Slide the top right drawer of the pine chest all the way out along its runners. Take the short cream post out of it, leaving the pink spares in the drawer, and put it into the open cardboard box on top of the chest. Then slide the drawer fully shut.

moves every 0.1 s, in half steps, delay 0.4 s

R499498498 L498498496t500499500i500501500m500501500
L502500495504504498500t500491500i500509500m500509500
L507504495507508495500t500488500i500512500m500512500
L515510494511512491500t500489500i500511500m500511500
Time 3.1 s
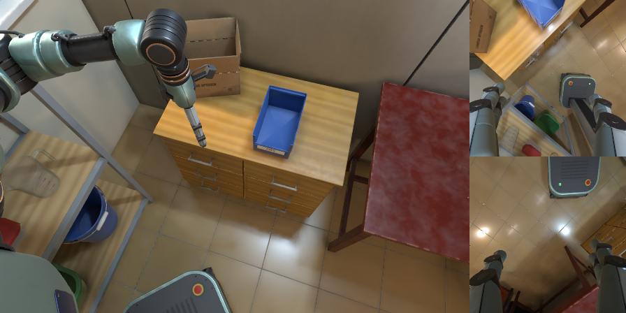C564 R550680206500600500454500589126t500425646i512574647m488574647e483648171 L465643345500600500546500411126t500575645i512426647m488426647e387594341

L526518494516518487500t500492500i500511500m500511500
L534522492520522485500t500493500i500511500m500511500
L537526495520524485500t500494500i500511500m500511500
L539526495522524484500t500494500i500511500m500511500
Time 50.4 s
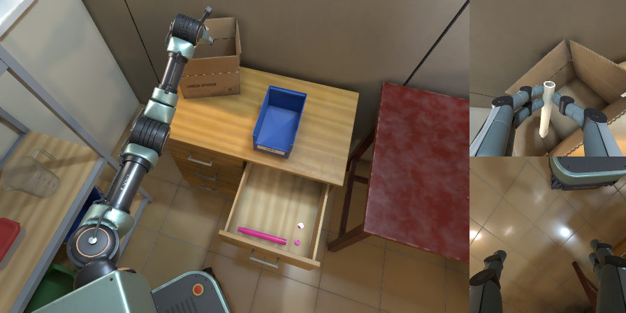C564 R550771206500600500454500589126t500425646i512574647m488574647e483739171 L460681459506569572579541455010t500515645i512487646m488487646e430671348

L475546497488488481500
L481540495489490485500
L484532494491492489500
L488524492492494492500t500492497i500508497m500507497
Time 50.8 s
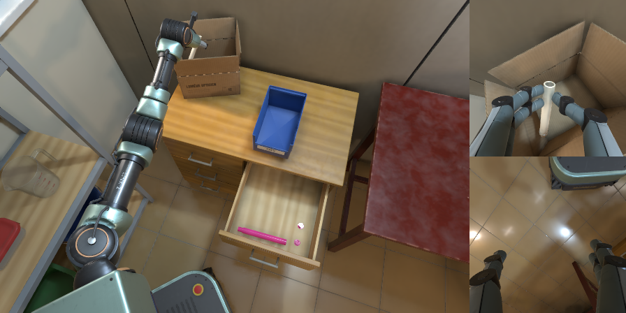C564 R550771205500600500454500589126t500425646i512574647m488574647e483739171 L453694462512575565591519462010t500515645i512487646m488487646e426669349

L493512494496498495500t500497499i500503499m500502499
L496502495t500501500i500499500m500499500
L498496496500500500500t500502500i500498500m500498500
Lt500503500i500497500m500497500
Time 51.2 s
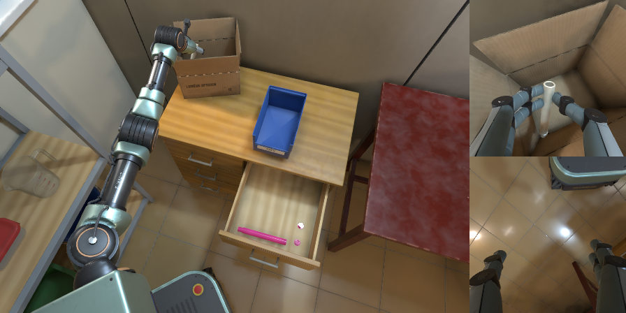C564 R550771205500600500454500589126t500425646i512574647m488574647e483739171 L449702461515578560594508467010t500515645i512487646m488487646e424670349

Lt500504500i500496500m500495500
Lt500507500i500491500m500491500
Lt500506500
hold
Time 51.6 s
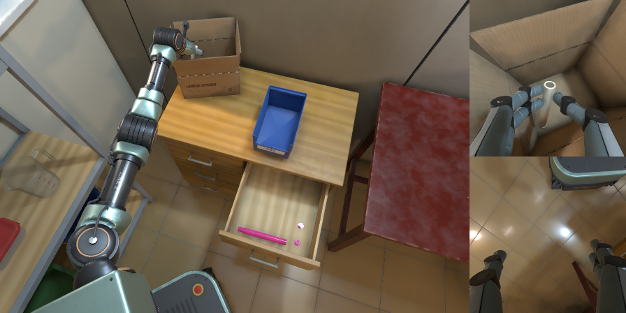C564 R550771205500600500454500589126t500425646i512574647m488574647e483739171 L449703461515579560594506467015t500517645i512485647m488486646e424670349

Lt500502500
hold
hold
L507474495504504498500
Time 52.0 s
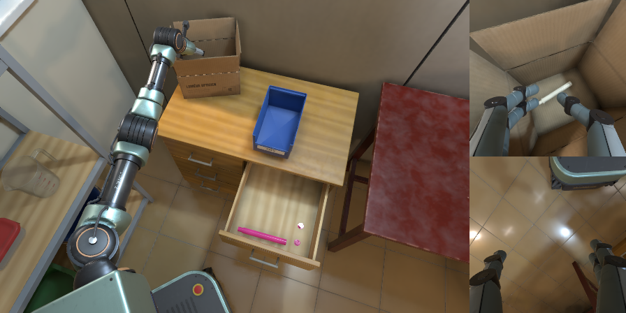C564 R550771205500600500454500589126t500425646i512574647m488574647e483739171 L449703461515579560594507467030t500524645i512477647m488477646e424670349

L517448493507508497500
L530430488509514496500
L543422478510520498500
L555426460511526500500
L561438444510528502500
